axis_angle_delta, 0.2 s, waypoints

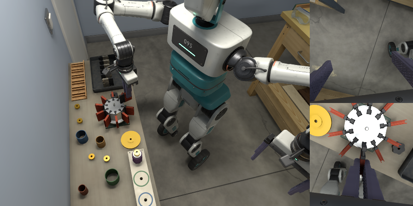R 413 -79 1001, 0 0 -100, -12 -99 0, 8. L 275 549 1127, 0 0 -100, 0 -100 0, 128. Base. Camera 739 494 1812, -39 -45 -80, -79 62 4

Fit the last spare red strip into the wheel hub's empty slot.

right position: 0.0 -0.1 -0.2; rotation: 0.02 0.97 0.23 0.1; gripper: 0.0
left position: 0.0 0.0 0.0
base: 0.0 0.0 0.0
